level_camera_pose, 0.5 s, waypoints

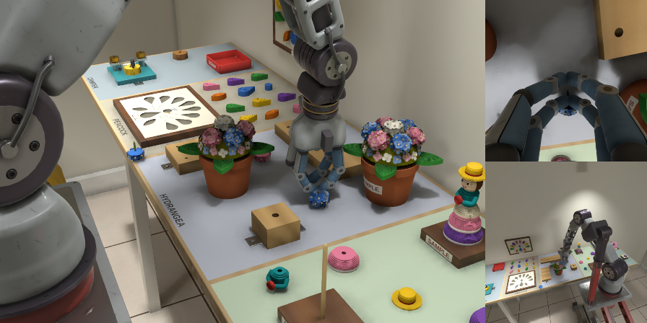R 106 551 911, -4 99 13, 97 1 23, 0, tips 18 -6 147, 18 6 148, -18 8 146, -18 -3 146. Base. Camera 585, -2 48 87, 100 4 0
R527638478496599513597501523000t500500500i500500500m500500500r500500500 B500500500

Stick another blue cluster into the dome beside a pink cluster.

R526641482496599514597501523000t500505498i500494497m500499498r500499499
